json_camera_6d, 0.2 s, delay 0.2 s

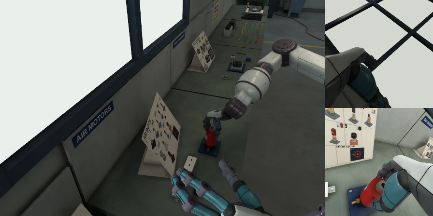R 282 132 1322, 0 83 56, -43 -51 75, 57, tips 20 18 153, 34 96 154, 9 96 155. L 93 137 500, -51 -62 60, 76 0 65, 119, tips 21 14 152, 30 -130 154, 6 -130 154. Base. Camera 1003, -2 -82 -58
{"right": {"position": [0.282, 0.132, 1.322], "rotation": [-0.902, 0.244, -0.355, -0.431, -0.507, 0.747], "gripper": 0.057, "thumb": [0.020, 0.018, 0.153], "index": [0.034, 0.096, 0.154], "middle": [0.009, 0.096, 0.155]}, "left": {"position": [0.093, 0.137, 0.500], "rotation": [0.400, -0.787, -0.470, 0.759, -0.003, 0.651], "gripper": 0.119, "thumb": [0.021, 0.014, 0.152], "index": [0.030, -0.130, 0.154], "middle": [0.006, -0.130, 0.154]}, "base": [0.000, 0.000, 0.000]}

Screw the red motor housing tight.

{"right": {"position": [0.280, 0.132, 1.322], "rotation": [-0.916, -0.225, 0.332, 0.401, -0.531, 0.746], "gripper": 0.043, "thumb": [0.024, 0.038, 0.150], "index": [0.032, 0.087, 0.153], "middle": [0.009, 0.086, 0.153]}, "left": {"position": [0.093, 0.137, 0.500], "rotation": [0.400, -0.787, -0.470, 0.759, -0.003, 0.651], "gripper": 0.119, "thumb": [0.021, 0.013, 0.152], "index": [0.030, -0.130, 0.154], "middle": [0.006, -0.130, 0.154]}, "base": [0.000, 0.000, 0.000]}
